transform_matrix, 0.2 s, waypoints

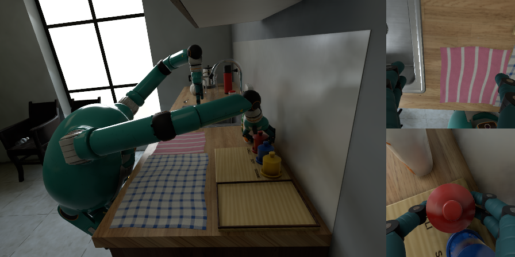R 745 -43 64, 26 45 -86, 94 -34 11, 51, tips 0 -34 145, 12 33 147, -12 34 147. L 489 201 194, 0 0 -100, 0 -100 0, 126, tips 0 75 145, 12 -74 147, -12 -74 147. Base. Camera 563 -848 456, -11 92 -37, 99 7 -11
right matrix: 0.241 0.935 0.259 0.745 0.828 -0.337 0.448 -0.043 0.506 0.107 -0.856 0.064; gripper: 0.051; thumb: 0.000 -0.034 0.145; index: 0.012 0.033 0.147; middle: -0.012 0.034 0.147
left matrix: 1.000 0.000 0.000 0.489 0.000 -1.000 0.001 0.201 0.000 -0.001 -1.000 0.194; gripper: 0.126; thumb: 0.000 0.075 0.145; index: 0.012 -0.074 0.147; middle: -0.012 -0.074 0.147
base: 0.000 0.000 0.000

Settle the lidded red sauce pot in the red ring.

right matrix: 0.260 0.939 0.225 0.744 0.847 -0.333 0.413 -0.043 0.463 0.084 -0.882 0.066; gripper: 0.036; thumb: 0.000 -0.022 0.143; index: 0.012 0.025 0.145; middle: -0.012 0.024 0.145
left matrix: 1.000 0.000 0.000 0.489 0.000 -1.000 0.000 0.201 0.000 0.000 -1.000 0.194
